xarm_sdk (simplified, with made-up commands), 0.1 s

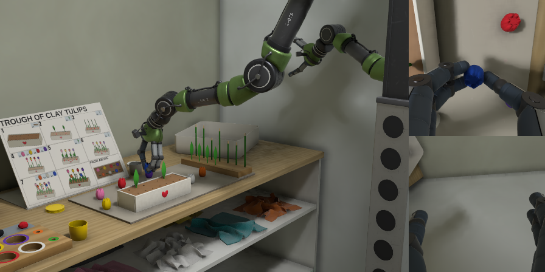R 572 -253 413, 99 -7 -12, 12 0 99, 126, tips 0 -75 146, 12 74 147, -12 74 147. L 587 459 80, 0 18 -98, 100 4 0, 15, tips 0 15 144, 12 -18 146, -12 -17 147. Base. Camera -872 1472 611, 73 -64 -23, -66 -75 0
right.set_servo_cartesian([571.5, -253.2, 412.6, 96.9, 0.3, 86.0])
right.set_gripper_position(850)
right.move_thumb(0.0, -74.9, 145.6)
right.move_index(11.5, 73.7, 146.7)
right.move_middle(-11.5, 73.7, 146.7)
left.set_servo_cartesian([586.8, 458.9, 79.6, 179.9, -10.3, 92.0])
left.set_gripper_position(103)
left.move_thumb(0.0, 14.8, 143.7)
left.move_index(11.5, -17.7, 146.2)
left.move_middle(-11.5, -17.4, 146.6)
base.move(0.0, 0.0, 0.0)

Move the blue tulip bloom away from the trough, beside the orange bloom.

right.set_servo_cartesian([572.1, -253.2, 412.4, 96.9, 0.2, 86.0])
right.move_thumb(0.0, -74.8, 145.6)
right.move_index(11.5, 73.6, 146.8)
right.move_middle(-11.5, 73.6, 146.8)
left.set_servo_cartesian([608.2, 397.3, 80.1, 180.0, -10.3, 82.0])
left.set_gripper_position(1)
left.move_thumb(0.0, -12.1, 129.7)
left.move_index(11.5, 6.3, 135.3)
left.move_middle(-11.5, 8.6, 134.7)
base.move(-0.1, 0.2, 0.0)
